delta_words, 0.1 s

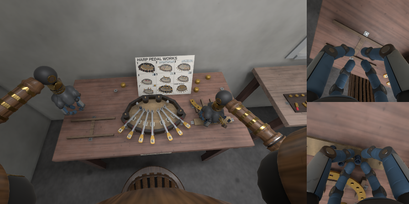R 371 902 410, 0 100 0, -90 0 44, 29, tips 0 -24 179, 24 0 179, 0 24 179, -24 0 179. L -460 736 414, 0 100 0, 22 0 98, 27, tips 0 23 179, 23 0 179, 0 -23 178, -24 0 179. Base. Head -4 58. Camera 934, 0 85 53, 100 0 0

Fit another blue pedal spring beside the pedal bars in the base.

R right 0 close 4t500503500i498500500m500497500r503500500 L right 0 open 1t500499500i500500499m500500500r501500500 B500500500
